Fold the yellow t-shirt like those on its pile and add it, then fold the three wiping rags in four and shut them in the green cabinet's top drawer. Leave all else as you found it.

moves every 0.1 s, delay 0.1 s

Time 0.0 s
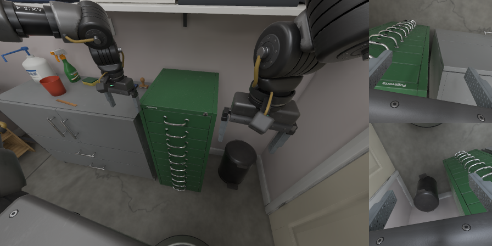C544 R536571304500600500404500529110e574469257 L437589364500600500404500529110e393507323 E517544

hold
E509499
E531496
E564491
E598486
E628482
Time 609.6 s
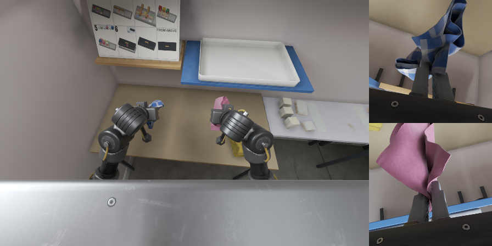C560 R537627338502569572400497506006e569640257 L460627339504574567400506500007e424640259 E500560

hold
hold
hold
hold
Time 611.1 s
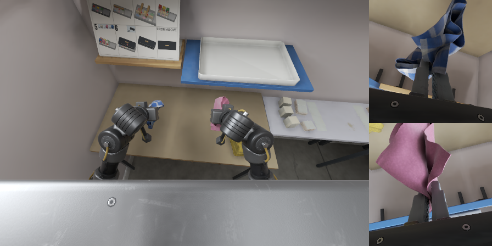C560 R537627338502570572400497506006e569640256 L460627339504574567400506499007e424639258 E500560

B459500500
B452500500
B446500500
B441500500
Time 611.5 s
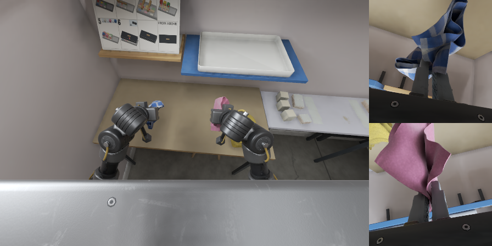C560 R537627338502570572400497506006e569640254 L460627339504574567400506499007e424640256 E500560

B436500500
B431500500
B427500500
B425500500
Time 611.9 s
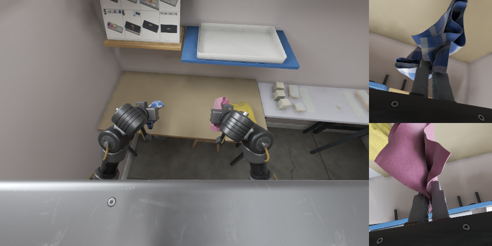C560 R537627338502570572400497506006e569640257 L460627339504574567400506499007e424640258 E500560

B425500499
B424500499
B426500500
B428500500
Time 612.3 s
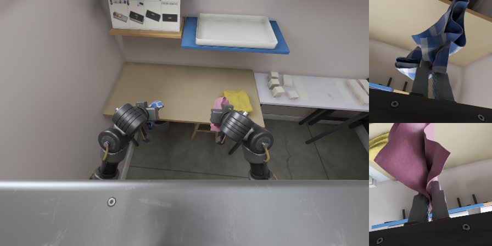C560 R537627338502569572400497506006e569640254 L460627339504574567400506500007e424640256 E500560

B430500500
B433500500
B439500500
B445500500
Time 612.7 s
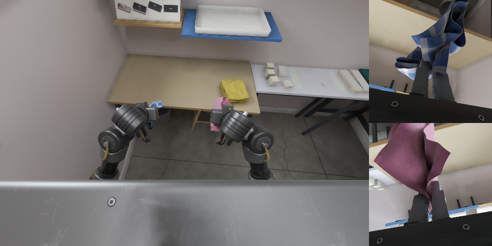C560 R537627339502569572400497506006e569640255 L460627339504574567400506500007e424640257 E500560

B451500499
B459500500
B466500500
B474500500
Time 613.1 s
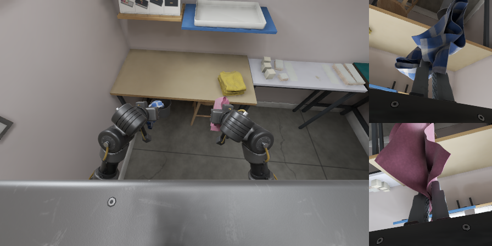C560 R537627339502569572400497506006e569640256 L460627339504574567400506500007e423640258 E500560

B482500500
hold
hold
hold
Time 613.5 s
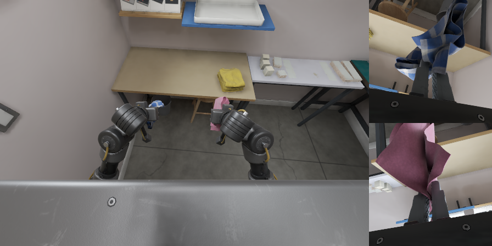C560 R537627339502569572400497506006e569640259 L460627340504574567400506500007e423640260 E500560

hold
hold
hold
hold
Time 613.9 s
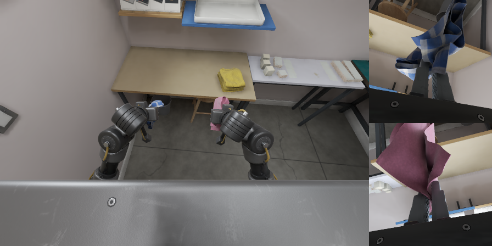C560 R537627338502570572400497506006e569640257 L460627339504574567400506499007e424640258 E500560

hold
hold
hold
hold
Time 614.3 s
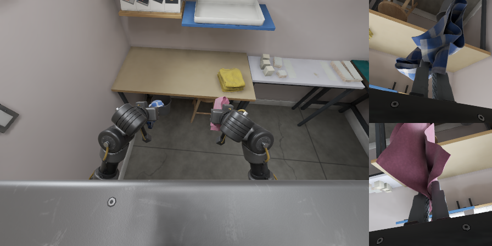C560 R537627338502569572400497506006e569640257 L460627339504574567400506499007e424640259 E500560

hold
B500500499
B500500496
B500500492
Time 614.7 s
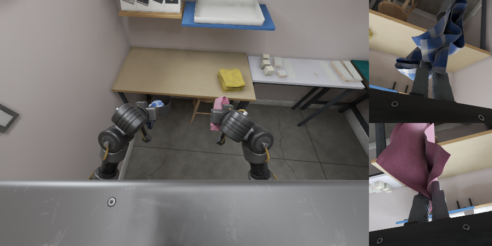C560 R537627339502569572400497506006e569640258 L460627339504574567400506500007e424640259 E500560

B500500487
B500500483
B500500479
B500500476
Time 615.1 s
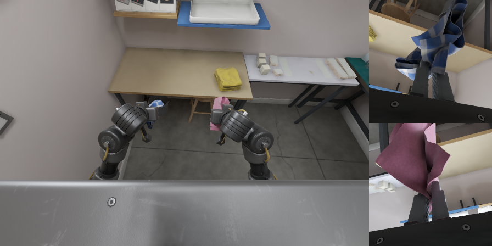C560 R537627338502569572400497506006e569640257 L460627339504574567400506500007e424640259 E500560

R501500500 B500500472
L501500500 B500500468
B500500464
B500500460
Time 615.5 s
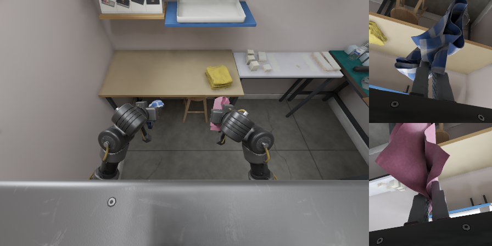C560 R537627338502569572400497506006e569640257 L461627339504574567400506499007e424640259 E500560

B500500457
B500500453
B500500450
B500500446
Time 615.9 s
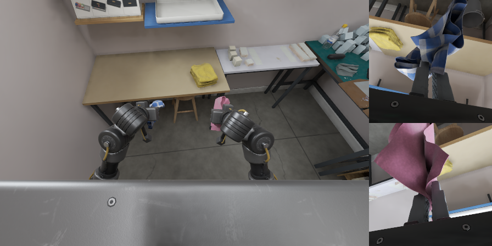C560 R537627338502569572400497506006e569640257 L461627339504574567400506499007e424640259 E500560

B500500444
B500500440
B500500437
R501500499 L501500500 B500500434
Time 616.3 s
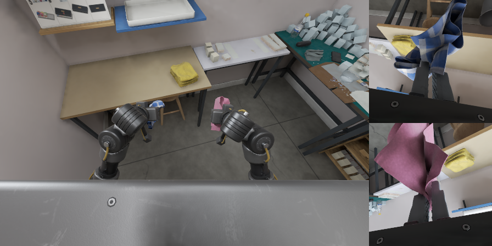C560 R537627338502569572400497506006e569640257 L461627339504574567400506499007e424640259 E500560

B500500431
B500500429
L500499500 B500500426
R500499500500501500490 B500500423
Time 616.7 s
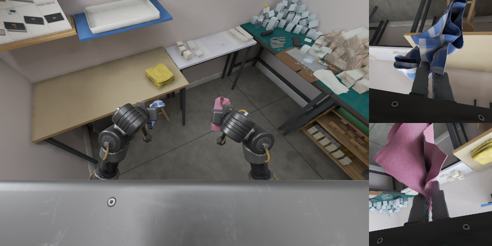C560 R537627338502569572400497506006e569640257 L461627339504574567400506499007e424640259 E500560

B500500421
B500500420
B500500417
B500500415
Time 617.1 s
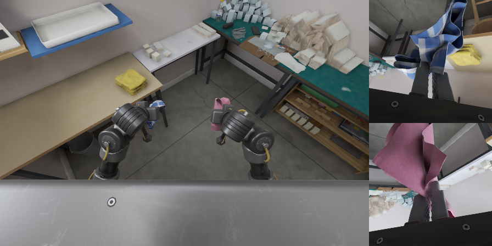C560 R537627338502570572400497506005e570640255 L461627339504574567400506500007e425640261 E500560

B500500413
B500500412
B500500410
L501500500 B500500410
